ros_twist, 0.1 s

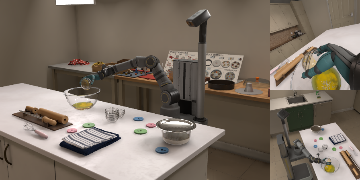R 371 -475 173, 86 31 -41, 34 -94 0, 72, tips 15 -5 104, 18 79 105, 3 81 105. Base. Camera 1689 1072 614, -74 -63 -24, -64 77 -2

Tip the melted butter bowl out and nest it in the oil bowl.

twist: {linear: {x: 0.025, y: 0.010, z: -0.005}, angular: {x: -0.27, y: 0.62, z: 0.29}}
gripper: {position: 0.058}
thumb: {thumb_x: 0.000, thumb_y: 0.000, thumb_z: 0.000}
index: {index_x: 0.000, index_y: 0.000, index_z: 0.000}
middle: {middle_x: 0.000, middle_y: 0.000, middle_z: 0.000}
cmd_vel: {linear: {x: 0.000, y: 0.000}, angular: {z: 0.00}}
